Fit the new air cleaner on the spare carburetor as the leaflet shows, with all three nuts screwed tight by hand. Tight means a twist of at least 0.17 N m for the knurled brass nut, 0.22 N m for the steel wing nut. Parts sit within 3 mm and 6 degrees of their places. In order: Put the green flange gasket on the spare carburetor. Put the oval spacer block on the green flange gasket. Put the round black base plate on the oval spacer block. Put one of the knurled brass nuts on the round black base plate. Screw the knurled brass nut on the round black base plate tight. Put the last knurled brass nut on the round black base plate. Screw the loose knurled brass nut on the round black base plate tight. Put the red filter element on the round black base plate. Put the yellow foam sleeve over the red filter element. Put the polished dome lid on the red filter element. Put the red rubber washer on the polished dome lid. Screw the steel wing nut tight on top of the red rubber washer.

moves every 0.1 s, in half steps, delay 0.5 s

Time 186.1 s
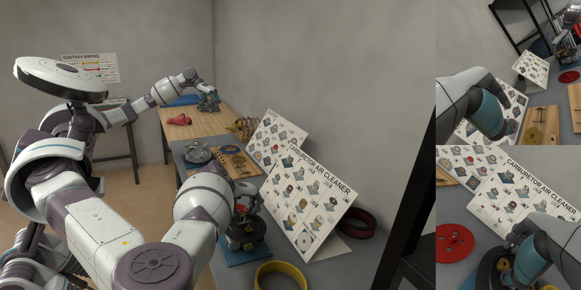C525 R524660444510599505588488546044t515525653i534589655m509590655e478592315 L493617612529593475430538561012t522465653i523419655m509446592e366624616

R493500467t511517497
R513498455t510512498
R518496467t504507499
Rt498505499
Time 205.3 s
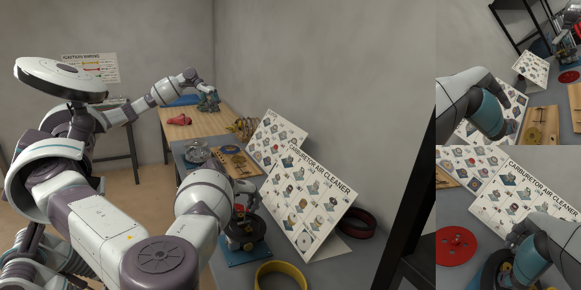C525 R523660447510599505588489546047t522522653i534590655m509590655e480590318 L493617613529593475430538561012t522465653i523419655m509446592e366624616

R517500462t497496501e470504469
Re490500490
hold
hold
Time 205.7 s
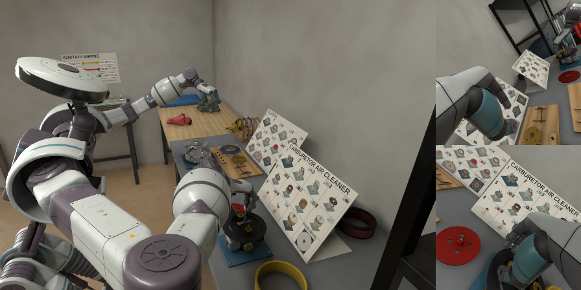C525 R520660444511599505588488545038t524531652i534590655m509590655e477592315 L493618613529592475430538561012t522465653i523419655m509446592e366624616

R518502508
R532500511
R520500511
R501500509
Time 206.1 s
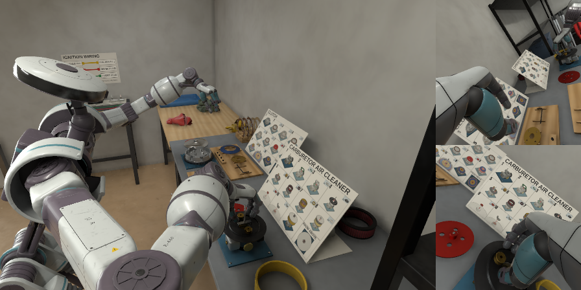C525 R523660439510599505588488546042t522527653i534590655m509590655e473592311 L493617613529593475430538561012t522465653i523419655m509446592e366624616

R487500514
R483500519t502503500
R486500524t504504500
R493500527t506505500e522492522
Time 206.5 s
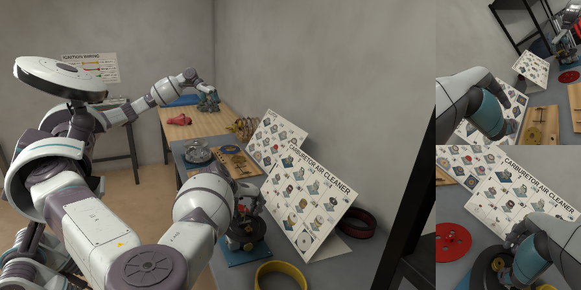C525 R527660441510599505588489546045t520524653i534590655m509590655e475591313 L493617613529593475430538561012t522465653i523419655m509446592e366624616

R498500529t507507500e519488524
R500498523t506509499
R485498506t505510499
R471498487t508512499
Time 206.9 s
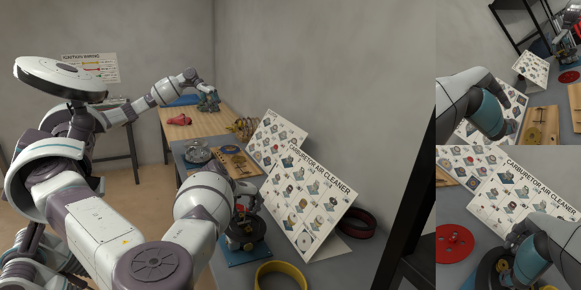C525 R524660444510599505588489546047t517523653i534590655m509590655e478591315 L493617612529593475430538561012t522465653i523419655m509446592e366624616

R486498464t509510499
R514498453t508503500
R534500471t499497500
R539500500t496495501
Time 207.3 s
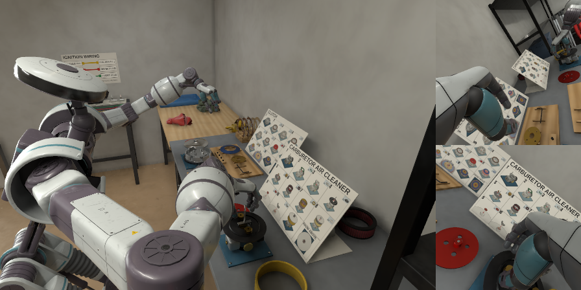C525 R522660447510599505588489546046t517524653i534590655m509590655e480590318 L493618613529593475430538561012t522465653i523419655m509446592e366624616

R523502512t496496500
R503502512t498500500e509492508
R486500515e510492510
R481498518e511494515
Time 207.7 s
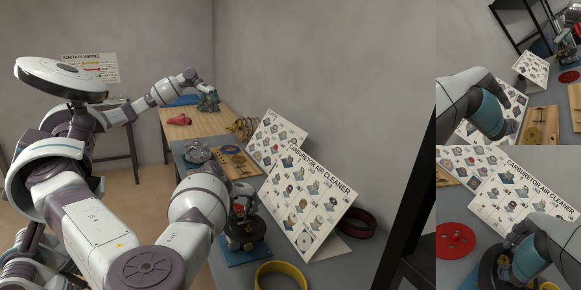C525 R524660440511599505588488546039t525531653i534590655m509590655e474592312 L493617613529592475430538561012t522465653i523419655m509446592e366624616

R485500522t504504500e517496518
R493500527t506505500e521496520
R498500529t506507500e522492526
R500500523t506509499
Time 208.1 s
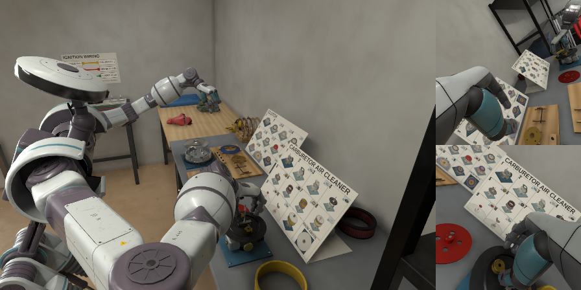C525 R526660442510599505588489546046t517523653i534590655m509590655e476591314 L493617613529593475430538561012t522465653i523419655m509446592e366624616

R484500505t504510499
R471500482t502508499
R488500459t499501500
R517500449t498497500
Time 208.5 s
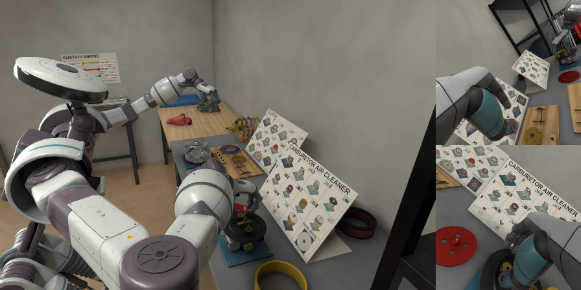C525 R523660447510599505588489546048t521521654i534590655m509590655e480590318 L493617613529593475430538561012t522465653i523419655m509446592e366624616

R536500470t497496500
R539502500
R521502513
R500500512
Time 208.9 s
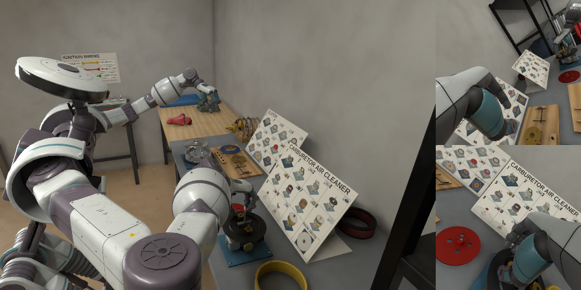C525 R520660444511599505588488545038t524531653i534590655m509590655e477591315 L493618613529592475430538561012t522465653i523419655m509446592e366624616

R486498512t502503500e510492510
R483500519t504504500e513492515
R486500524e518492519
R491500528t506506500
